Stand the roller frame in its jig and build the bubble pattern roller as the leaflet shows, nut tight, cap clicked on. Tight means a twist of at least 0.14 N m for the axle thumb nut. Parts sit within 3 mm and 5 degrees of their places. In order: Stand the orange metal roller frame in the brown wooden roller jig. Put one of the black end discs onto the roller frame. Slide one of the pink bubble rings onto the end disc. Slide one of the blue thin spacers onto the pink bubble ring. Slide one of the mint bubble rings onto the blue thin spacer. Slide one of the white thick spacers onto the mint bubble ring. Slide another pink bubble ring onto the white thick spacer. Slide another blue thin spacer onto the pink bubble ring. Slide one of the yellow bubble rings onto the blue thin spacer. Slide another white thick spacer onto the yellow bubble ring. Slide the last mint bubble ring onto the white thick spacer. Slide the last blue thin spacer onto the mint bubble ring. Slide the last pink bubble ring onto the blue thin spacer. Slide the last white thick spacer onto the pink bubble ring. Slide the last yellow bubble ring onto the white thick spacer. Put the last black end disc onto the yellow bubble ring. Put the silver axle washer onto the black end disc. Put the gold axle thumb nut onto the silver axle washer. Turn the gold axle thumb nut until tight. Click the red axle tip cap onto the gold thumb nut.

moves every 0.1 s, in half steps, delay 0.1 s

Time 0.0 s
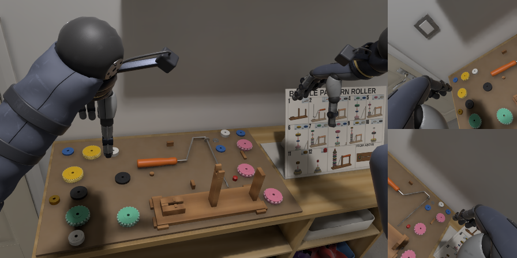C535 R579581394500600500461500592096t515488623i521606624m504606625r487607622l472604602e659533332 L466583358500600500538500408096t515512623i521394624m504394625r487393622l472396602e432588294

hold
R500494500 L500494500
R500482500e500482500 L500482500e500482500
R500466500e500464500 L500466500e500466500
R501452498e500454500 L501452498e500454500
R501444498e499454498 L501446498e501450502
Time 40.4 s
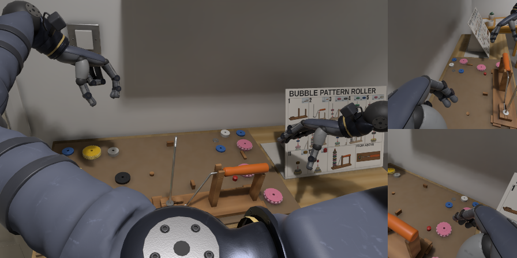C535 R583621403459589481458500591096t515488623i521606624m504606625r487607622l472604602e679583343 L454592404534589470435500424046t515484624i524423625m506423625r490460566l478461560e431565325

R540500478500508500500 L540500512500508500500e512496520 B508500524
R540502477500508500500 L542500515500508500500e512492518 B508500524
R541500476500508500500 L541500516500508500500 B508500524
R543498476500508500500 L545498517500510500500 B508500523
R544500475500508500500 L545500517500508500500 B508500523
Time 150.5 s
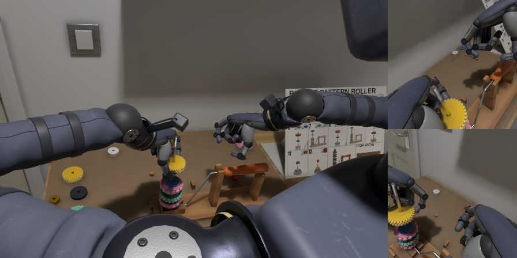C535 R531615390462589475444500583026t516518606i516575607m506544574r490540566l479539560e645578389 L502624379538592492481499402035t517488612i515420611m506455562r490457556l478458551e420569305

L500534498
L500514500
hold
hold
hold
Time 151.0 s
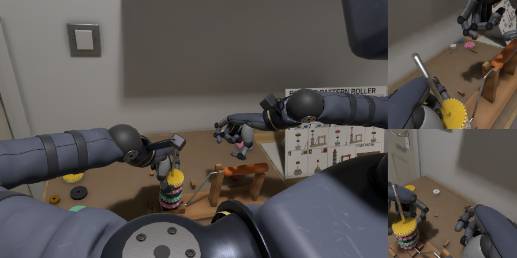C535 R531615390462589474444500583026t516518606i516575607m506544574r490540566l479539560e645578389 L502633379538592492481499402035t516488612i515420611m506455562r490457556l478458551e420572306

Lt500496500i500504500
Lt501500500i500501500
Lt500502502i500499502
Lt500502504i500497504
Lt499503507i500497507
Lt499503507i500496508m500501503r500501502l500501501
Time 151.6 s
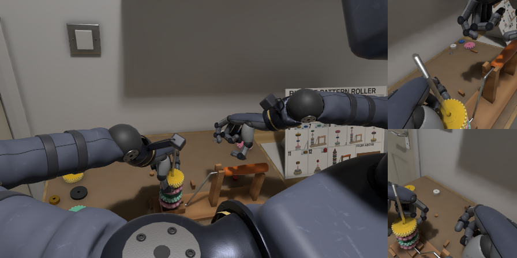C535 R531615390462589475444500583026t516518606i516575607m506544574r490540566l479539560e645578389 L502633379538592492481499402040t516490616i515417615m506455562r490457556l478458551e420572306

Lt499503504i500496505m500501507r500504504l501502505
Lm500502507r500501505l500501504
Lm500501507r500501503l501502504
Lm500500505r500499504l501501504
L494494501l501501504
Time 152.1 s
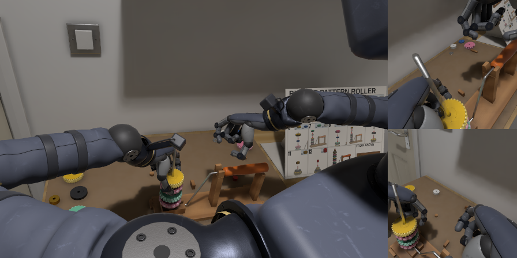C535 R531615390462589475444500583026t516518606i516575607m506544574r490540566l479539560e645578389 L502633379538592492481499402044t515494621i515413621m506457571r490459561l478461556e420572306

L481486504m500499502r500499503
L460472508r500500502
L438456514500498500500
L425464530500492500500r500501501
L421490549500484498500r500501501
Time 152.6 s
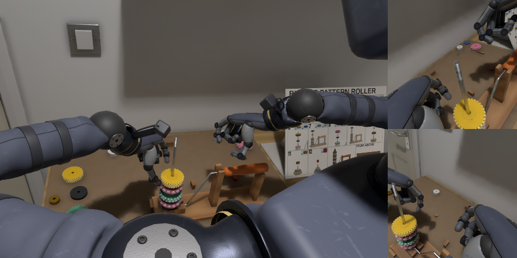C535 R531615390462589475444500583026t516518606i516575607m506544574r490540566l479539560e645578389 L492626382538592493482500402045t515494621i515412621m506456574r490459565l479461559e419569301

L426520565500476498500e502506509
L433538572500472498500e507508526
L438546575501470496500
L440546576501470496500
L440546574502470498500
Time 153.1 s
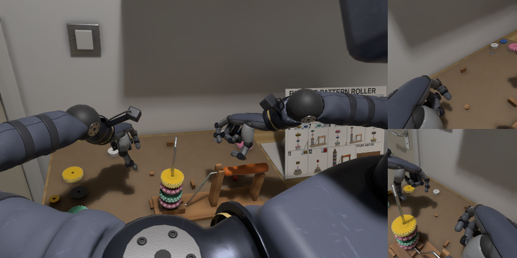C535 R531615390462589475444500583026t516518606i516575607m506544574r490540566l479539560e645578389 L473633400542591502505500400045t515494621i515412621m506456574r490460566l479461559e419570303

L440546574502468498500
L438548575502468498500e521524547
L438548575502468498500e524520552
L440546576502468498500
L440546576500468498500
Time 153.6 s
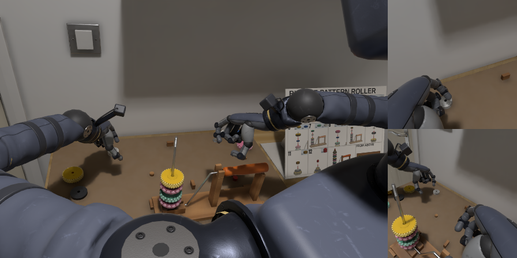C535 R531615390462589475444500583026t516518606i516575607m506544574r490540566l479539560e645578389 L457645420542590514532500405045t515494621i515412621m506456574r490460566l479461559e424576315

L448540567500472498500
L462532549502480498500
L477518532502486500500
L489508512
hold
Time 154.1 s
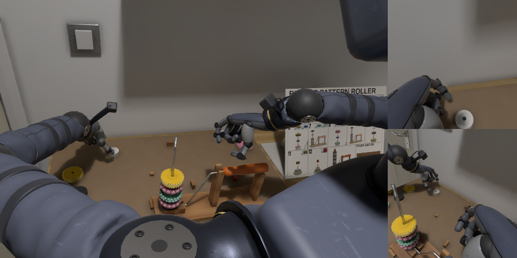C535 R531615390462589475444500583026t516518606i516575607m506544574r490540566l479539560e645578389 L446653433540589522550500413045t515494621i515412621m506456574r490460566l479461559e431583326

L500500500
hold
hold
L505512503t500496494i501508487
L511524506t501489485i502511486
L515530507t500492496i500502501
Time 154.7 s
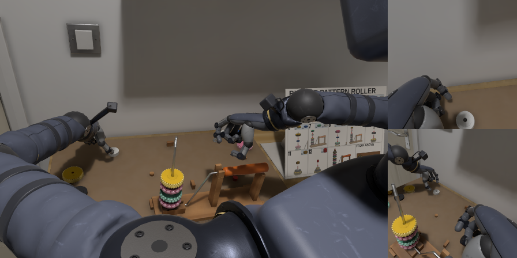C535 R531615390462589475444500583026t516518606i516575607m506544574r490540566l479539560e645578389 L446654434539589523550500413042t516493620i515416618m506456574r490460566l479461559e432584327

L513530507t499501498i499499499
L513528507t500499496i500502496
L511528506t500500494i501502493
L513524507t501497495i501502497
L509518506t499501500e512504511
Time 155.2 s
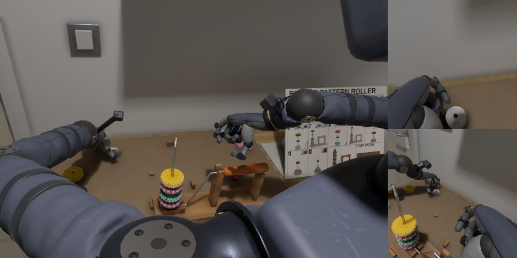C535 R531615390462589475444500583026t516518606i516575607m506544574r490540566l479539560e645578389 L450662436539589522550500413030t516485609i516422608m506456574r490460566l479461559e436588330

L507514504t500497501i500504499m500500499r500500499l500499499
L504510503t500499500i500502500m500501500r500500501l500499500
L502506500t500496498i500503499m500500499r500500499l500500499
Lt501500498i500498500m500500501r500500501l500500501
Li500498500
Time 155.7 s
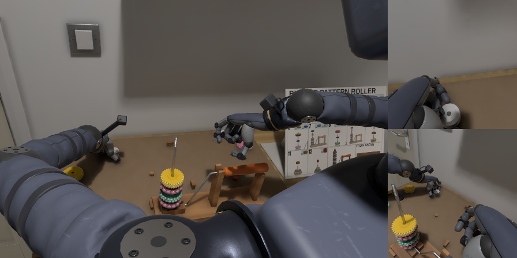C535 R531615390462589474444500583026t516518606i516575607m506544574r490540566l479539560e645578389 L451666437539589523550500413026t516482607i516426607m506457573r490460565l479461558e438590332

L500500500t500501500
Lt500496500i500504500
L500502500t500495500
Lt501495500i501505500
Li501505500
Lt500503500i501505500
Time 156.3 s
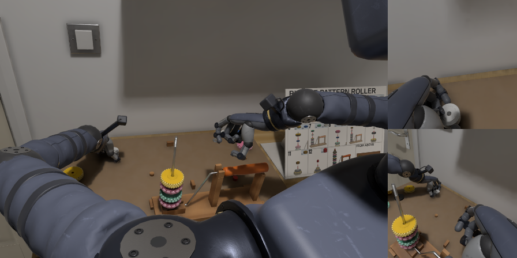C535 R531615390462589475444500583026t516518606i516575607m506544574r490540566l479539560e645578389 L451666437539589523550500413021t516478607i517428607m506457574r490460566l479461559e438590332

L498502500i499500500
Lt500498499i500503499m500500499r500500499l500500499
Lt500491498i501507497m500500497r500500497l500500497
Lt501487496i502512495m500500497l501500497
Lt501489497m500500497r500500497
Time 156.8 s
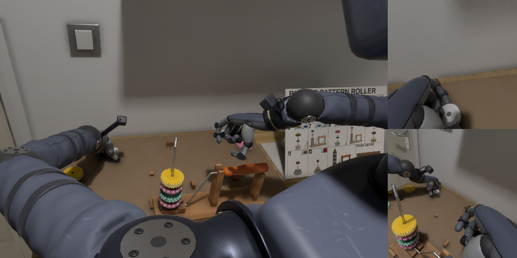C535 R531615390462589475444500583026t516518606i516575607m506544574r490540566l479539560e645578389 L451666437539589522550500413019t517478606i517432607m506456572r490460565l478461558e438590332

Lt501488496i502513495m500500497r500500497l501499498
Lm500500497r500500497l501499498
Lt500488496m500500497r500500497l500500498
Lm500500497r500500497l500500498
L500496500
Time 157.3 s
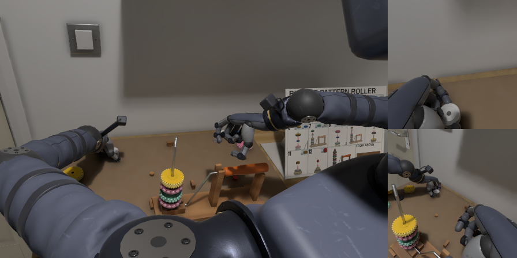C535 R531615390462589475444500583026t516518606i516575607m506544574r490540566l479539560e645578389 L451666437539589523550500413018t517477606i517432607m506456568r490460560l479460555e438590332

L500482500m500500497r500499498l500499498
L502464498
L505444493500502500500
L509430485500506500500m500499499r499499498l500499499
L520424469500512500500e465454471
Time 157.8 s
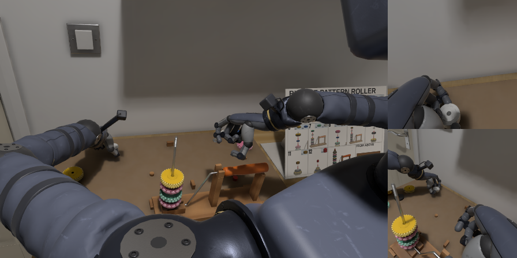C535 R531615390462589474444500583026t516518606i516575607m506544574r490540566l479539560e645578389 L452659436539589522550500413017t517476607i517432608m506456564r491459558l479459552e435586330

L532426453500518500500
L540430443500522500500r500498499
L543432437498524500500
L543434437498526498500
L545434438498526498500
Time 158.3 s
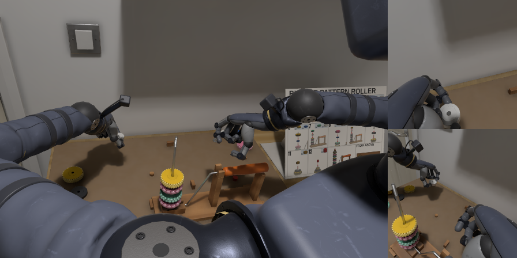C535 R531615390462589474444500583026t516518606i516575607m506544574r490540566l479539560e645578389 L460640424542589516536501407018t517476607i517432608m506455563r490457556l478458551e426575319

L546434436500526500500e478464457
L546434436500526500500
L545434438498526498500
L545434438498524498500
L543434437498524500500
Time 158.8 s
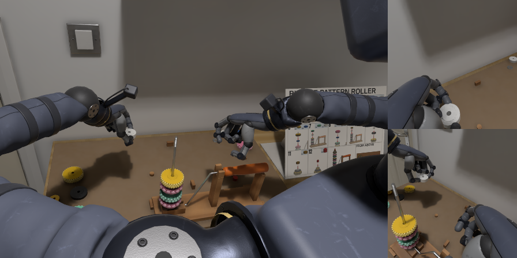C535 R531615390462589474444500583026t516518606i516575607m506544574r490540566l479539560e645578389 L472623407545589507514501401018t517476607i517432608m506455563r490457556l478458551e420568307

L543434437498526500500
L545434438498526500500
L545432438498526500500
L547434438498524498500e496474477
L550442443500522498500e499478485
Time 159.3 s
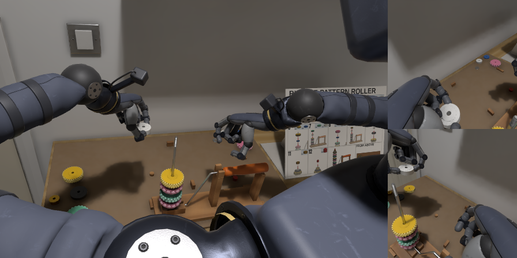C535 R531615390462589474444500583026t516518606i516575607m506544574r490540566l479539560e645578389 L483605390545589496492500400018t517476607i517432608m506455563r490457556l478458551e418563298

L549464459500516500500
L543488478
L528500493
hold
hold
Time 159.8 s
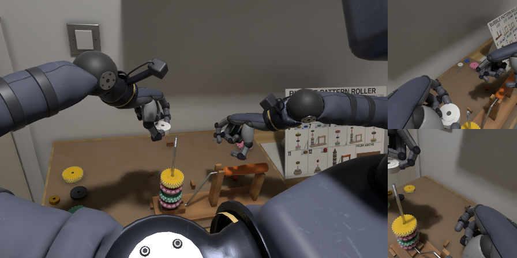C535 R531615390462589474444500583026t516518606i516575607m506544574r490540566l479539560e645578389 L494597381544589492481500402018t517476607i517432608m506455563r490457556l478458551e418559298

hold
L513500495507502493500
L526500493512502490500
L530504492514500491500
L528506493514500491500
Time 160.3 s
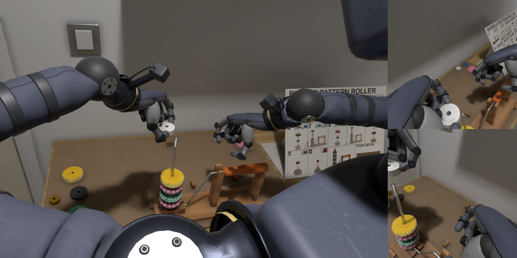C535 R531615390462589474444500583026t516518606i516575607m506544574r490540566l479539560e645578389 L497597380547588495480505402018t517476607i517432608m506455563r490457556l478458551e418561297

L522508494
L513508496
L506506499
L502506500
L502506500
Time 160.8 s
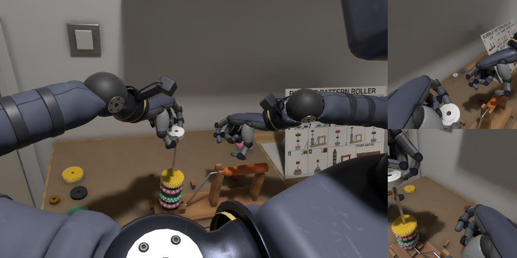C535 R531615390462589475444500583026t516518606i516575607m506544574r490540566l479539560e645578389 L502599380551586500480512403018t517476607i517432608m506455563r490457556l478458551e418562297

L500508500
L500508500
L500508500
hold
hold
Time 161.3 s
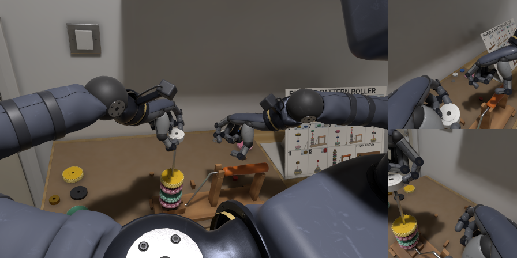C535 R531615390462589475444500583026t516518606i516575607m506544574r490540566l479539560e645578389 L502601380551586500480512403018t517476607i517432608m506455563r490457556l478458551e418563297

hold
L500510498
L500520498
L498524498
L498522498
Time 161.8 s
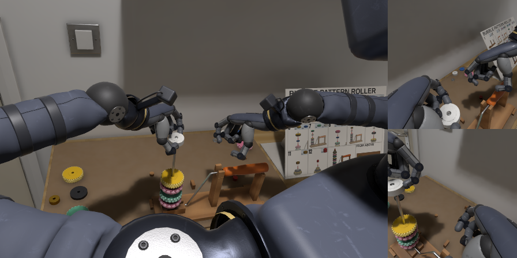C535 R531615390462589475444500583026t516518606i516575607m506544574r490540566l479539560e645578389 L502604379551586500480512403018t517476607i517432608m506455563r490457556l478458551e418564297

L500520498
L500518500
Lt499489496
hold
hold
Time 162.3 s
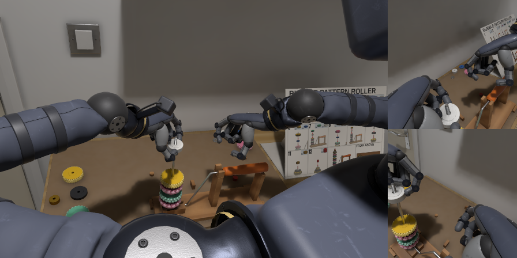C535 R531615390462589475444500583026t516518606i516575607m506544574r490540566l479539560e645578389 L502608379551586500480512403017t517476606i517432608m506455563r490457556l478458551e418566297

hold
L500516500498498502500t499491497e503496507
L500534500494498501500t499492497i502511495
L500556502489500502500t499493497
L500570502489500502500t500494498i502510496
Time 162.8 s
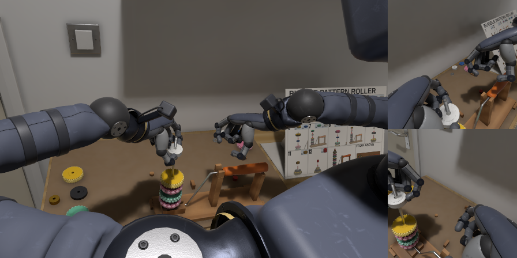C535 R532615390462589475444500583026t516518606i516575607m506544574r490540566l479539560e645578389 L502613379550586498481509402017t516476606i517432608m506455563r490457556l478458551e418566298

L500576502494500501500
L498572500t500495498i502509496
L498552500
L500530500
L500512500
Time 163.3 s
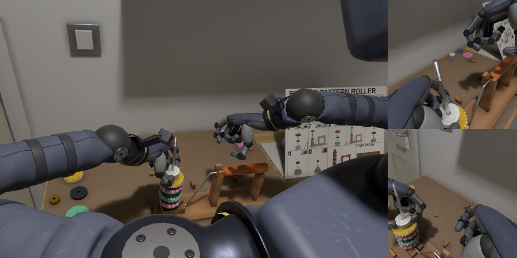C535 R531615390462589475444500583026t516518606i516575607m506544574r490540566l479539560e645578389 L502630379550586494481505402017t516476607i518432608m506455563r490457556l478458551e419573301

hold
hold
Li500508497
Lt500498499i500504498
Lt499500500i501500500
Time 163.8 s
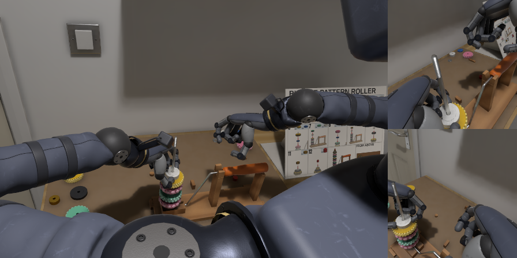C535 R531615390462589475444500583026t516518606i516575607m506544574r490540566l479539560e645578389 L502630379550587494481505402017t517476606i517432608m506455563r490457556l478458551e419573301

Lt500502500i501499500
Lt499503500i500498500
Lt499504501i499497500
Lt499508501i499492500m500501503r500501502l500501501
Lt497515510i498485512m500500506r500504503l500500503
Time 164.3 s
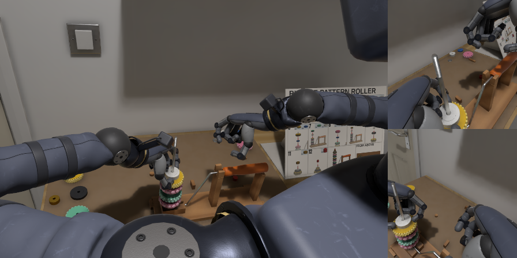C535 R531615390462589475444500583026t516518606i516575607m506544574r490540566l479539560e645578389 L502631379550587494481505402023t516480607i518428608m506455563r490457556l478458551e419573301

Lt498521516i498484516m500501507r500501505l500501503
Lt498517515m500500506r500501503l501503504
Lt497511509m500500505r500499505l501502505
L500502502500500500500t499498500m500500502
Lt500495499i500501500m500500503r500499503
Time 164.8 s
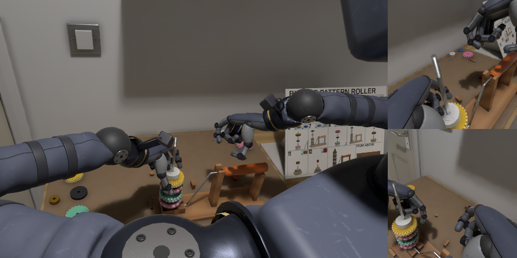C535 R531615390462589474444500583026t516518606i516575607m506544574r490540566l479539560e645578389 L502630380550587494481505402052t516500624i515411624m506456571r490459563l479461557e419573301

Lm500499503r500500502l500500502
Lt499499499m500499504
L494498501r500501501
L483490505m499500504r500501501
L462474509t499500500e494476480
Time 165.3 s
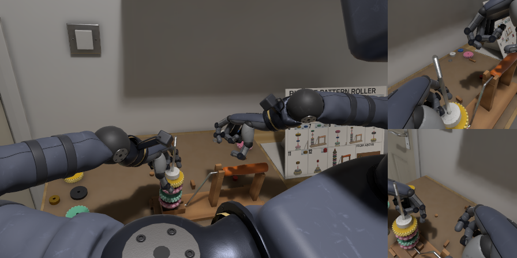C535 R531615390462589475444500583026t516518606i516575607m506544574r490540566l479539560e645578389 L501630380549587494481504402047t514495622i515411624m506456575r490459565l479461560e419573301

L438456514m500501500
L418464510500504500500m500500498
L408494502500512502500
L405522497500520502500m500500499
L405542493500524502500
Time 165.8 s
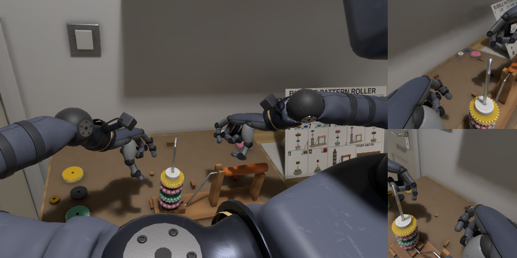C535 R531615390462589475444500583026t516518606i516575607m506544574r490540566l479539560e645578389 L482624381548587492476504403047t514495622i515411624m506456574r490460566l479461560e417569293

L410550490500524502500
L411552486499524504500
L411552486499524504500
L411554488499524504500
L411554488499524504500e505518525
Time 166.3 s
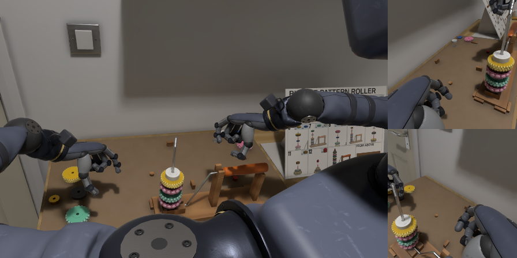C535 R531615390462589475444500583026t516518606i516575607m506544574r490540566l479539560e645578389 L457638378543588481455502411047t514495622i515411624m506457574r490460566l479461560e417576290

L411554488499526504500e507514534
L422546491499522504500e509516535
L442534493499516504500e510520533
L464520495499510504500e507510518
hold
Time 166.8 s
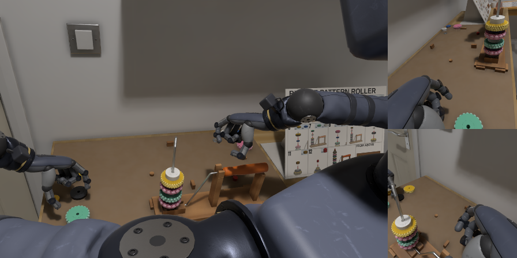C535 R531615390462589475444500583026t516518606i516575607m506544574r490540566l479539560e645578389 L438649375537589473440501420047t513495622i515411624m506457574r490460566l479461560e419581298

hold
L500500500
hold
hold
L509520494
L517538487
